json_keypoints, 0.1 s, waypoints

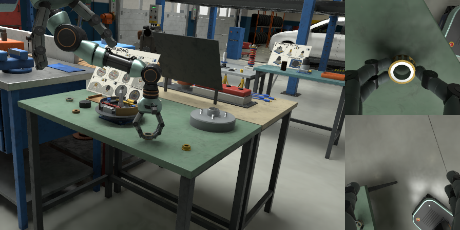R 435 -369 404, 42 -15 -90, -75 -61 -25, 126, tips 0 -75 146, 12 74 147, -12 74 147. L 573 149 33, 0 0 -100, -98 -20 0, 34, tips 0 26 145, 12 -24 146, -12 -25 146. Base. Camera 591 -994 490, 6 95 -31, 100 -3 8
{"right": {"points": [384.7, -351.2, 512.0, 489.6, -324.5, 422.4, 380.0, -414.1, 386.4], "thumb": [0.0, -74.9, 145.6], "index": [11.5, 73.7, 146.7], "middle": [-11.5, 73.7, 146.7]}, "left": {"points": [573.3, 149.1, 153.4, 546.9, 143.6, 33.4, 599.9, 154.4, 33.5], "thumb": [0.0, 26.3, 145.0], "index": [11.5, -24.3, 146.2], "middle": [-11.5, -25.5, 146.1]}, "base": [0.0, 0.0, 0.000]}

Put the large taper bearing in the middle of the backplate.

{"right": {"points": [383.5, -351.5, 512.1, 488.6, -324.9, 422.7, 379.1, -414.6, 386.6], "index": [11.5, 73.6, 146.8], "middle": [-11.5, 73.6, 146.8]}, "left": {"points": [554.2, 177.8, 208.7, 534.8, 175.6, 88.7, 573.7, 180.2, 88.7], "thumb": [0.0, 13.3, 141.5], "index": [11.5, -14.8, 144.2], "middle": [-11.5, -15.0, 144.1]}, "base": [0.1, -0.1, 0.000]}
